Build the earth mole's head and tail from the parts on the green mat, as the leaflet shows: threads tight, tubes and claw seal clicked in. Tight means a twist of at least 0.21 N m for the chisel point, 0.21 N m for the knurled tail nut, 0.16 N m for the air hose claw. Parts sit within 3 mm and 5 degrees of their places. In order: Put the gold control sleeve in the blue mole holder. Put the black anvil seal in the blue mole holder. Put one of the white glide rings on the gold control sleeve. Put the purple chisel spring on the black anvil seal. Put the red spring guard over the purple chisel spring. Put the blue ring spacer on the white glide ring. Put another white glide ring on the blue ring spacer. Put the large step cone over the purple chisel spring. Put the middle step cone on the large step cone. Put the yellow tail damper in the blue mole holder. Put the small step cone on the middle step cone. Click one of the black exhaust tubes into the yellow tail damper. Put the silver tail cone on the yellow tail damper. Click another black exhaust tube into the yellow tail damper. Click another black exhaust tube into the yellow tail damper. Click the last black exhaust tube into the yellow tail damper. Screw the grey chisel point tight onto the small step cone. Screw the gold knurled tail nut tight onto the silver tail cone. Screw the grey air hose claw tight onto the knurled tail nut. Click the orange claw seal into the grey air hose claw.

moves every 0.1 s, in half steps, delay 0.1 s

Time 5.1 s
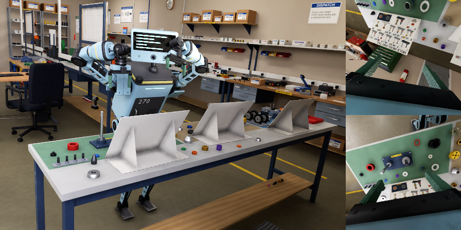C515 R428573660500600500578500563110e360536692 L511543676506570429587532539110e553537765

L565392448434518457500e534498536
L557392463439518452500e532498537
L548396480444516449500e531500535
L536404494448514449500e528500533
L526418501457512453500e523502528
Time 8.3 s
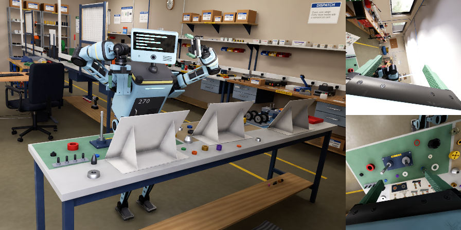C515 R428573660500600500578500563110e360536692 L521508693440485421476410535110e580543803

L541622537500506415500
L555620536506506421500e512516537
L565616539508506424500e511518535
L572608538512504431500e509516532
L574596539513504438500
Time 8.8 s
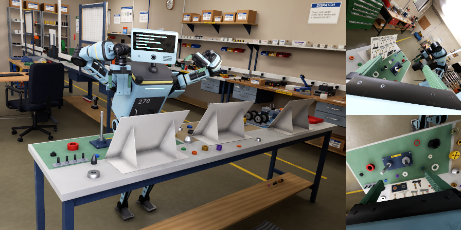C515 R428573660500600500578500563110e360536692 L535543705445538426418457539110e584548816

L574586539514502444500
L569572537517502452500
L562556534515502462500
L552544528513500470500e505512513
L540534521510500476500
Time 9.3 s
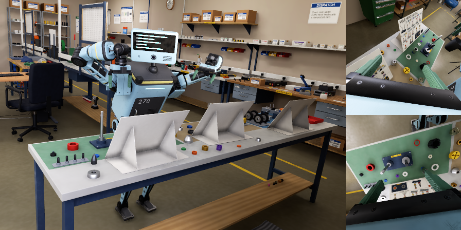C515 R428573660500600500578500563110e360536692 L553562714466566433408490538110e585550822

L524522514507500484500
L512510509
hold
L500500500
hold
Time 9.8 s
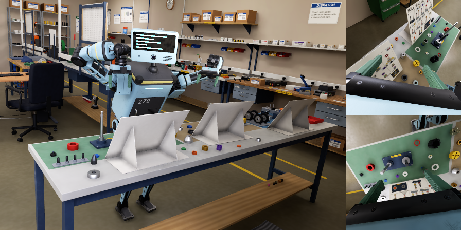C515 R428573660500600500578500563110e360536692 L559567718474573437407500537110e585552824

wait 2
R504502500499498498500
R510504497500494496500
R516506496501490490500e498500501
R522508494501488486500e497500504
R528510493499484482500e499500503
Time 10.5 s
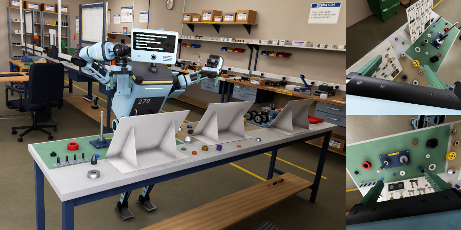C515 R431574659505600501574496567110e360536692 L559567718474573437407500537110e585552824

R535510489497480479500e498502501
R542510488495478475500e497502499
R547510485493476472500e496504500
R549508482491474468500e497504502
R552504478488474466500e497504502
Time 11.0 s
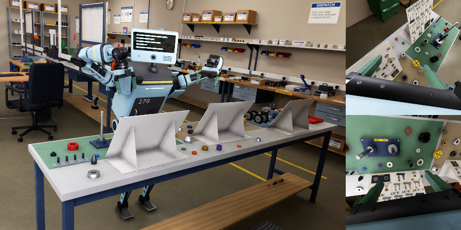C515 R442577656528596500557484581110e360536692 L559567718474573437407500537110e585552824

R553500475484476463500e494504501
R554496470478476462500e494506501
R552492466474476462500e494506501
R549488461470478462500e494506501
R544482455467484461500e494504501
